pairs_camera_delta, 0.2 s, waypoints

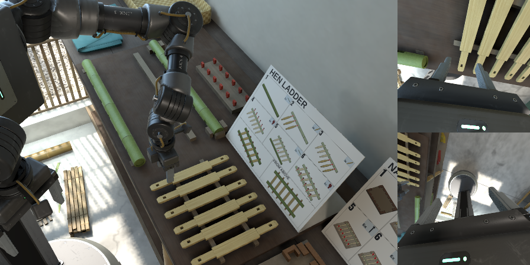R -298 164 754, 0 67 74, -48 65 -59, 110. L -101 116 1251, -1 67 74, 46 66 -60, 57. Base. Camera 1092, 0 -67 -74

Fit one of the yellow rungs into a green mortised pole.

R: position x=+0 y=+0 z=+0 | L: position x=+1 y=+12 z=+13 rotation rx=-0.1 ry=+0.0 rz=-0.1 grip=-27
